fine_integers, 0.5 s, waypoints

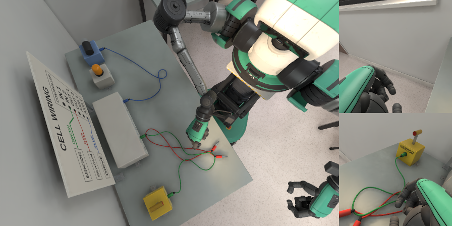R 490 59 76, -5 37 -93, 99 12 0, 7, tips 17 31 106, 18 63 108, 7 44 74, -10 41 66, -21 39 60. L 442 372 209, 22 -31 -92, -82 -57 0, 8, tips 17 -31 106, 18 -63 108, 7 -43 74, -10 -40 66, -22 -39 60. Base. Camera 668 43 814, -21 -24 -95, -74 68 0
48972,5888,7554,-18797,-21121,-3624,718,1679,3114,10589,1809,6267,10780,659,4397,7390,-972,4061,6618,-2143,3879,5958,44185,37170,20916,25833,-13566,5144,785,1742,-3052,10603,1766,-6334,10816,651,-4341,7391,-969,-3995,6588,-2151,-3871,5964,0,0,0

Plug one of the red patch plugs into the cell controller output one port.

45667,11604,5780,-12178,-24965,-2406,723,1689,3106,10598,1809,6262,10775,659,4375,7356,-977,4073,6541,-2122,3874,5962,44151,37178,20899,25833,-13564,5139,750,1751,-3046,10604,1764,-6319,10807,647,-4311,7365,-973,-3991,6554,-2132,-3868,5963,11,2,3
